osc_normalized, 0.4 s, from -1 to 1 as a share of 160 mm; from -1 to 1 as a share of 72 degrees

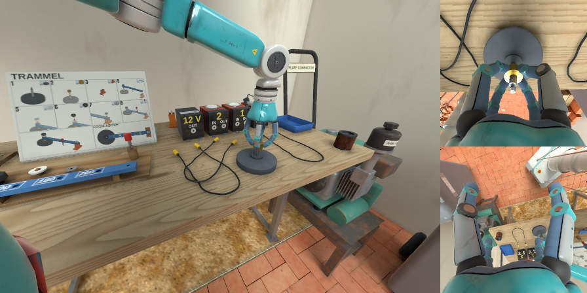R 422 -268 415, 0 0 -100, 0 100 0, 126, tips 0 -73 123, 72 0 123, 0 72 123, -72 0 123. L 548 195 74, 0 0 -100, 98 22 0, 22, tips 0 17 123, 18 0 122, 0 -18 123, -18 0 123. Base. Head 36 28. Camera 150 54 275, 71 52 -47, 59 -81 0

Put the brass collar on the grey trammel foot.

[0.000, 0.000, 0.000, 0.000, 0.000, 0.000, -1.00, 0.000, 0.000, 0.000, 0.000, 0.000, 0.000, 0.000, 0.000, 0.000, 0.000, 0.000, 0.000, -0.001, 0.000, -0.065, 0.000, 0.000, 0.000, 0.88, 0.000, 0.000, 0.000, 0.002, -0.006, 0.008, 0.000, 0.000, 0.000, 0.001, -0.006, -0.004, 0.000, 0.000, 0.000, 0.000, 0.000]
